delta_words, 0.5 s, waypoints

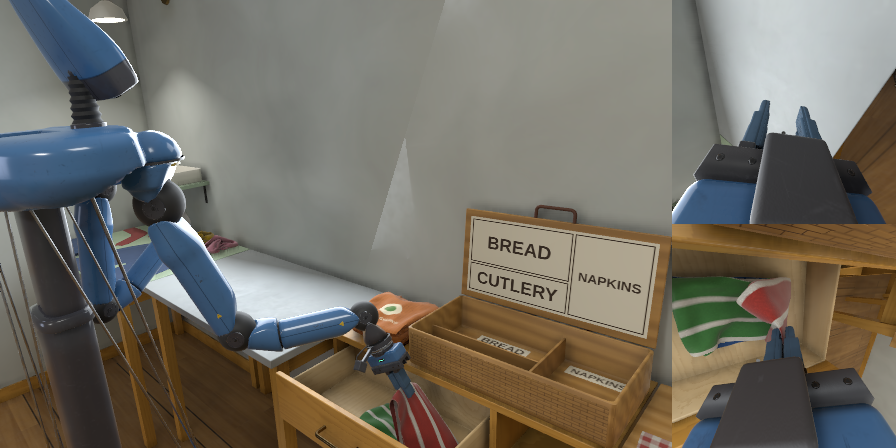R 128 752 1063, 43 87 -22, 72 -48 -50, 6. L -504 617 1649, 40 83 39, -60 56 -57, 40. Base. Camera 1547, -2 27 96, 100 7 0

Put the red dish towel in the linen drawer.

R left 55 down 67 away 59 tipaway 3 cw 7 tipleft 9 close 6 L right 0 B500500500
